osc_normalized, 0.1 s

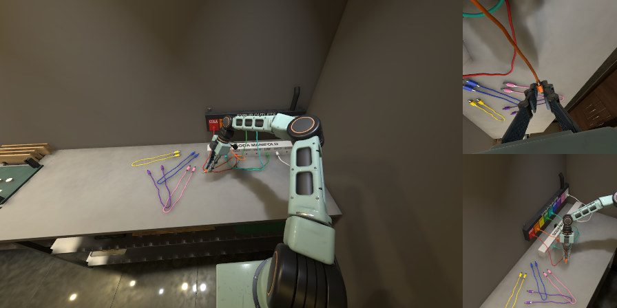R 566 211 116, -20 44 -87, -91 -41 0, 14. Base. Head -4 44. Camera 2 129 757, 72 -5 -69, -7 -100 0

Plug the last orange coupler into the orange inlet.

[0.010, -0.043, 0.048, 0.000, 0.001, -0.113, 1.00, 0.000, 0.000, 0.000, 0.000, 0.000]
